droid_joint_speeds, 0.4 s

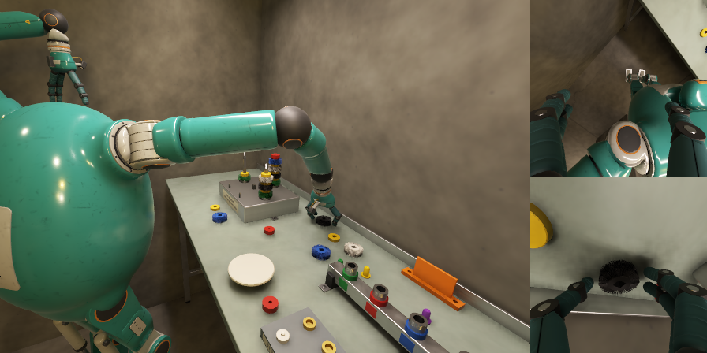R joints 81 96 -109 83 108 -29 -73, 464 -609 23, 41 -7 -91, 31 95 6, 69, tips 0 -44 145, 12 42 147, -12 43 146. L joints 35 137 20 119 -25 102 -45, 190 266 427, 0 0 -100, 0 -100 0, 126, tips 0 75 145, 12 -74 147, -12 -74 147. Torso joints 482. Base. Camera -442 -690 489, 89 32 -33, 35 -94 3

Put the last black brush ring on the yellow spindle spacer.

[-0.04, -0.02, 0.02, -0.02, 0.04, 0.03, -0.08, 0.53, 0.000, 0.009, 0.000, 0.000, -0.006, 0.000, 0.000, -0.006, 0.000, -0.01, 0.01, 0.00, 0.00, 0.00, 0.00, 0.00, 0.00, 0.000, 0.000, 0.000, 0.000, 0.000, 0.000, 0.000, 0.000, 0.000, 0.000, 0.000, 0.000, 0.000]
